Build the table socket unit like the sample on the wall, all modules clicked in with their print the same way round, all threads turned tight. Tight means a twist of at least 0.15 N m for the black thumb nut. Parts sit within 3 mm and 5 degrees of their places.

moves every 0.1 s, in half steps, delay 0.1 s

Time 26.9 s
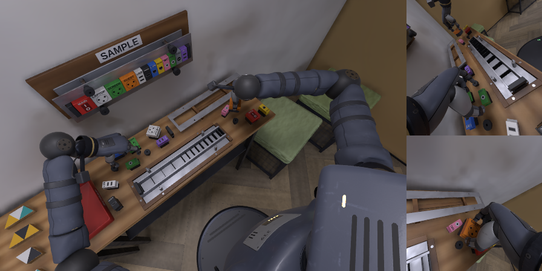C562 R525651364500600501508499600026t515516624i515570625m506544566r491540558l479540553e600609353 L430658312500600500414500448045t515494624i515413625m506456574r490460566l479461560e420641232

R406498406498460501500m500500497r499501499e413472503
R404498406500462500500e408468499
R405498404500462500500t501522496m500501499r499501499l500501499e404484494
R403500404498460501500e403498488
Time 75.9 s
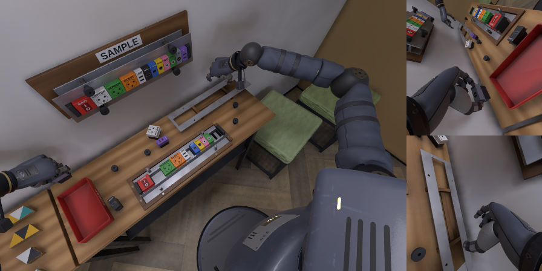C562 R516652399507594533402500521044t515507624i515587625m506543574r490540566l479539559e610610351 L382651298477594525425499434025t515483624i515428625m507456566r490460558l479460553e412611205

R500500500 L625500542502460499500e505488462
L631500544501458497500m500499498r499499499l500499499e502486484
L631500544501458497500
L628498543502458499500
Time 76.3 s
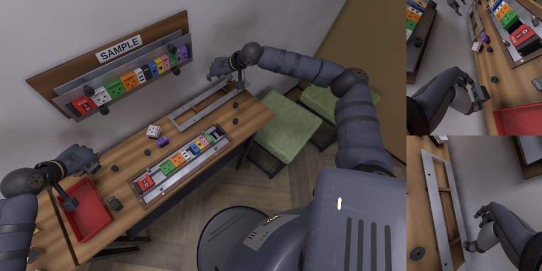C562 R516652399507594533402500521044t515507624i515587625m506543574r490540566l479539559e610610351 L409651307470594517448499414026t515483624i515428625m507455563r490458557l478459552e412608201

L626500544502456499500r500498499l500499499
L629500545501456497500
L629500545501456497500e503476602
L627498545500454500500
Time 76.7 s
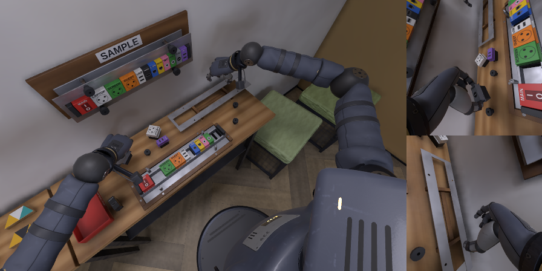C562 R516652399507594533402500521044t515507624i515587625m506543574r490540566l479539559e610610351 L436652316467594508477500403026t515483624i515428625m507455563r490457556l478458551e412605216

L627498545500454500500
L627498545502454499500
L627500545502454499500e564480660
L627500545500456500500e585480658
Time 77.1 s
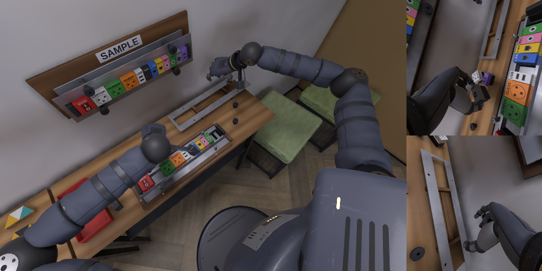C562 R516652399507594533402500521044t515507624i515587625m506543574r490540566l479539559e610610351 L462651325466594497510500401026t515483624i515428625m507455563r490457556l478458551e421600248

L629500545500456500500e602484649
L628500543500456500500e619494636
R500500500 L624500542500458500500e626496616
L618500540500460500500e631492595
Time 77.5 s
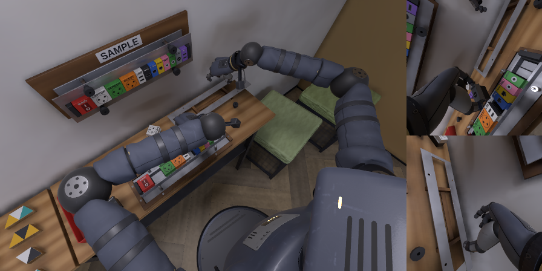C562 R516652399507594533402500521044t515507624i515587625m506543574r490540566l479539559e610610351 L489651334469594486541500409026t515483624i515428625m507455563r490457556l478458551e444598277

L603500533500464500500e620494572
L584500528502472499500e599502550
L552510518502482499500
L524520508500492500500
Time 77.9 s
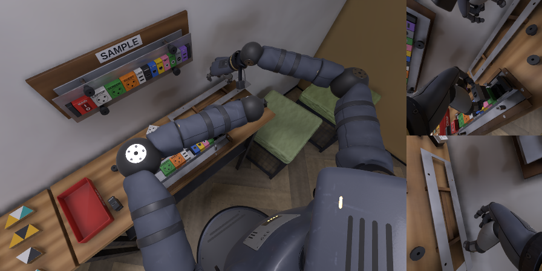C562 R516652399507594533402500521044t515507624i515587625m506543574r490540566l479539559e610610351 L507652340472594480559500420026t515483624i515428625m507455563r490457556l478458551e465598288

L507516502
L503506501
L500500500502500499500
L500500500
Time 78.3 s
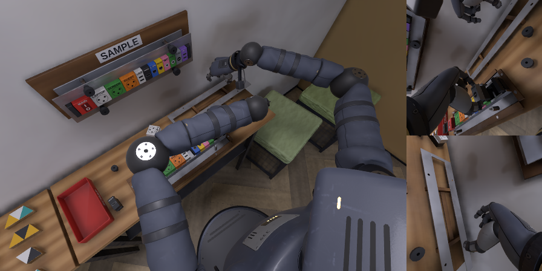C562 R516652399507594533402500521044t515507624i515587625m506543574r490540566l479539559e610610351 L508654340472594480560500420026t515483624i515428625m507455563r490457556l478458551e467600289

hold
hold
L498508501
L495518504
L495526504
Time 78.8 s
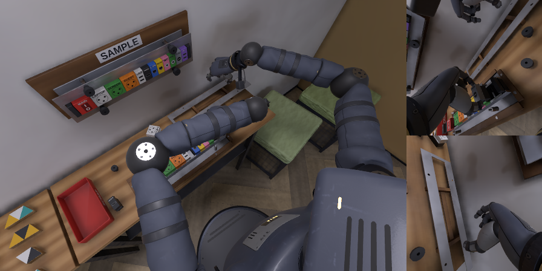C562 R516652399507594533402500521044t515507624i515587625m506543574r490540566l479539559e610610351 L508656340473594480560501420026t515483624i515428625m507455563r490457556l478458551e467601289

L498528501
L500530500
L500530500
L500530500
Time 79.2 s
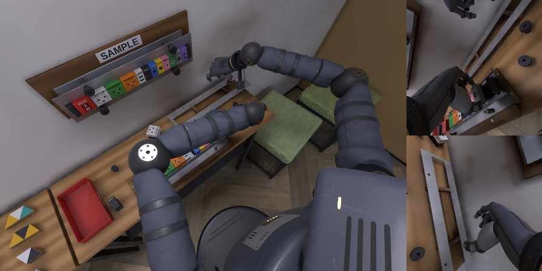C562 R516652399507594533402500521044t515507624i515587625m506543574r490540566l479539559e610610351 L507662341473594480560501420026t514483624i514428625m507455563r490457556l478458551e467604290

L500534500500498500500e501540504
L499542498e499548503
L499546498e501536502
L497544499
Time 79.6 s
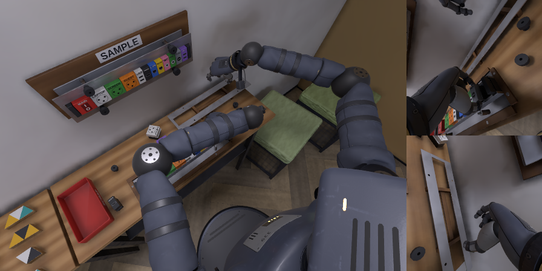C562 R516652399507594533402500521044t515507624i515587625m506543574r490540566l479539559e610610351 L508667341472594481561502421025t512482624i514428625m507455563r490457556l478458551e467610290

L497528499
hold
hold
L497514499t503488498i502511498
L497502499t500499500i500501500
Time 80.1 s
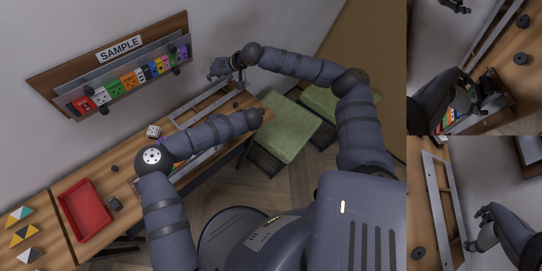C562 R516652399507594533402500521044t515507624i515587625m506543574r490540566l479539559e610610351 L508667341472594481561502421026t512483624i514429625m507455563r490457556l478458551e467610290

L497500499t500502500i500499500
L497498499t500502500i500497500
L499486496t500503500i500496500
R497500497 L497468497t500506500i500491500m500501502r500501502l500501501
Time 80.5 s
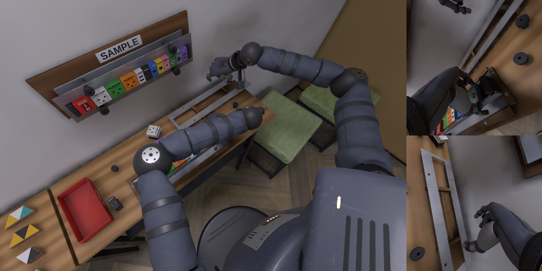C562 R516652399507594533402500521044t515507624i515587625m506543574r490540566l479539559e610610351 L507667341473594480561501421030t512486624i514426625m507455563r490457556l478458551e467610290

R488500490 L493446494t502509500i501488500m500501506r500503503l501502503
R476500481 L482434488501500497500t503506500m500502507r500502507l501502506
R457500467e472492506 L450448464502498495500m500501507l500501504e439458470
R439502453e460490507 L416474438505496492500i500498500m500500505r500500503e406436444
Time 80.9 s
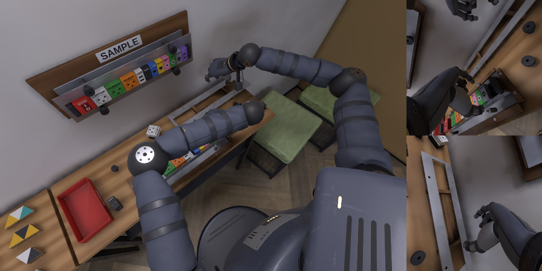C562 R513652397507594533402500521044t515507624i515587625m506543574r490540566l479539559e607609352 L505655339474594480561501421043t514493624i515414625m507457569r490459561l478460555e460603287

R421502438e443492509 L395492423507496491500r500500502l500500502e393420421
R408502428e428494508 L389498416507496491500m499499502r500500502e391438407
R400500425e417494506 L390500416506494489500r500500502e391474396
R397502422e406496502 L391500418506494489500m500500501r500500502l501500501e393500385
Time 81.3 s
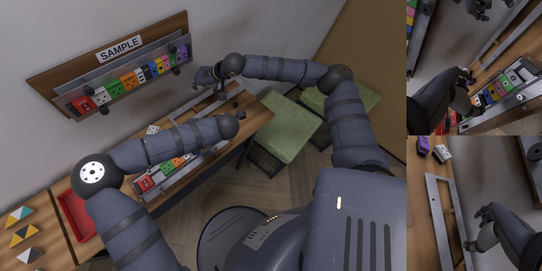C562 R495653384507594533402500521044t515507624i515587625m506543574r490540566l479539559e592608353 L483654323480597485563501423044t515494624i515413625m506457574r490459564l478460558e436591268

R394502421e402496495 L390500420507496491500e402510373
R396502418e397496488 L389498418507496491500e416514359
R397502417e396496480 L391498418507494491500l500501501e428520346
R399502421e396498474 L391498418507494491500e442536334
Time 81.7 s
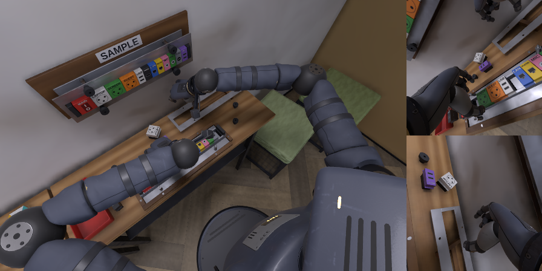C562 R473653367508594533402500521044t515507624i515587625m506543574r490540566l479539559e571607351 L460654306488599490566500425044t515494624i515413625m506457574r490459566l479460559e417594238

R400502425e399496466 L391500418507496491500
R406504429 L392502420507496491500
R423512440 L394500421508496493500
R444522455 L400500425506496493500
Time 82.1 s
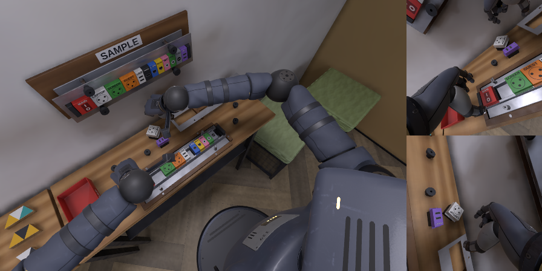C562 R452654351508594533402501521044t515507624i515587625m506543574r490540566l479539559e550607343 L437654289496600496568500427044t515494624i515413625m506457574r490459566l478461559e413603200

R469528475 L418510437506496493500
R488528490 L437520454505496496500
R498520501 L464528473
R501508502 L486528491500498500500
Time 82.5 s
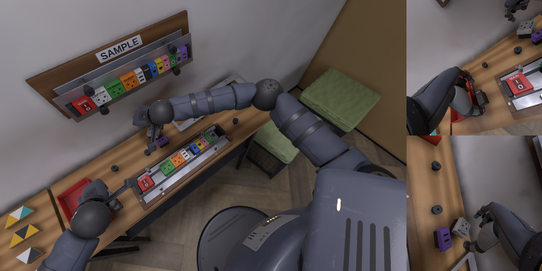C562 R446659346508594533402500521044t515507624i515587625m506543574r490540566l479539559e546610341 L421656277500600500570500429044t515494624i515413625m506457574r490459566l478461559e418610180

L497518499
hold
hold
L500500500
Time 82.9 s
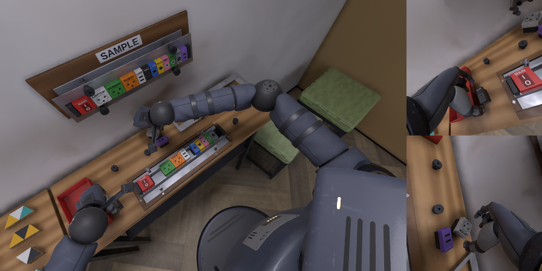C562 R446660346507594533402500521044t515507624i515587625m506543574r490540566l479539559e546610341 L421660276500600500570500429044t515494624i515413625m506457574r490459566l478461559e418610180

Rt500505500i500494500
R501510502t500506500
R499522503i500494500
R499530503t500504500i500495500
R500530500t500504500i500495500
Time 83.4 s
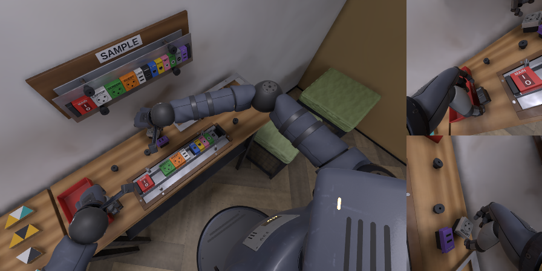C562 R446663347507594533402500521035t515512624i515581625m506543574r490540566l479539559e545613341 L421660276500600500570500429044t515494624i515413625m506457574r490459566l478461559e418610180

R500526500t500504500i500495500
R500518500t500504500i500495500
R500510500t500504500i500496500
Rt500504500i500496500
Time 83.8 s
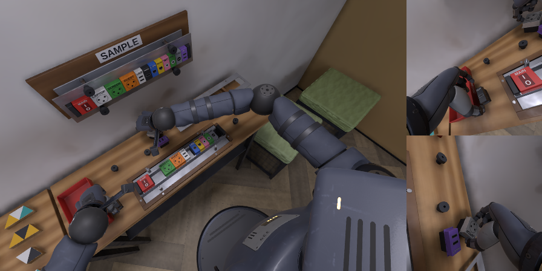C562 R446668347507594533402500521028t515516624i515575625m506543574r490540566l479539559e545615341 L421660276500600500570500429044t515494624i515413625m506457574r490459566l478461559e418610180

Rt501504500i501496500
Rt501511498i501489498m500500497r500501498l500500498
Rt502518497i503482496r500500497
R502498499t502519497i503481496m500500497r500500497l501500497
R502486499t502520496i503480495m500500497r500500497e498486501
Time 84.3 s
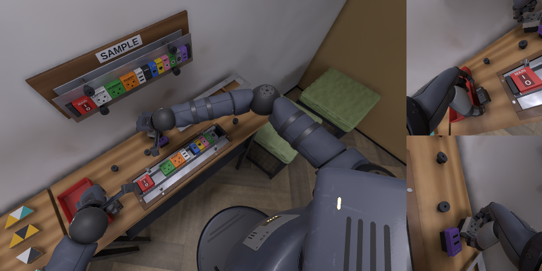C562 R446668347507594533402500521025t515518624i516573625m506543571r490540563l479539557e545615341 L421660276500600500570500429044t515494624i515413625m506457574r490459566l478461559e418610180

R500470500i502480495m500500497r500500497l501501498e501474502
R500446500m500500497r500500497l500500498
R500430496500494500500t502520496m500500497r500500497l500500498
R505436481500472500500
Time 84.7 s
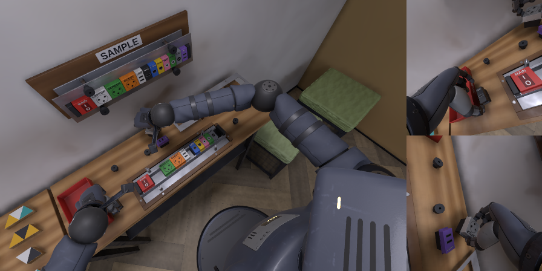C562 R446658346507594533402500520024t515519624i516573625m506543567r490540560l479540554e546609341 L421660276500600500570500429044t515494624i515413625m506457574r490459566l478461559e418610180

R510452466500450500500m500500497r500501497l500501498
R513474456500434500500
R514490452500424500500
R515500449500420500500m500501498r500501499l500501499
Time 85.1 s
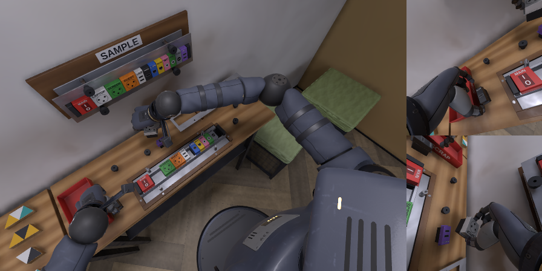C562 R448651338492594533403500475024t515519624i516573625m507543564r490541557l478541552e553609345 L421660276500600500570500429044t515494624i515413625m506457574r490459566l478461559e418610180

R515502449500422500500
R513502450498422501500
R513502450497420499500r499501499l500501499e492526495
R513500450499420498500
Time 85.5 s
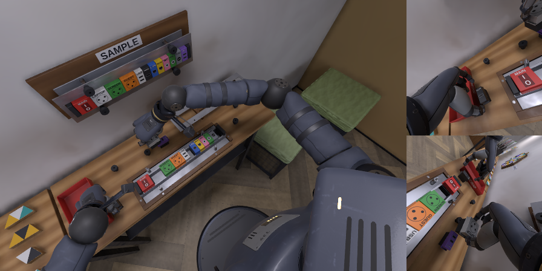C562 R450651327475594523432500426025t515519624i516573625m507544563r490542556l478542551e554615345 L421660276500600500570500429044t515494624i515413625m506457574r490459566l478461559e418610180

R511498451500420500500
R511502451500420500500
R512502453500422500500
R512500453500422500500e446498465
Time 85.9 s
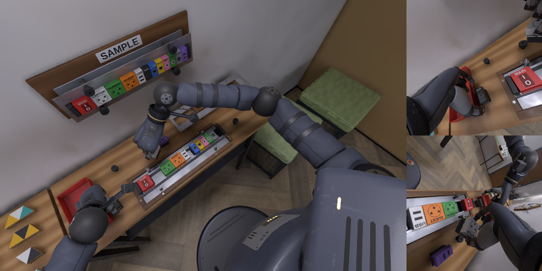C562 R452651316466594506484500401025t515519624i516573625m507544563r489542556l478542551e546620341 L421660276500600500570500429044t515494624i515413625m506457574r490459566l478461559e418610180

R509500451500422500500e444476461
R507500452500424500500e443454458
R509500456500428500500e442452454
R507500463500440500500e450468453 Le500498500
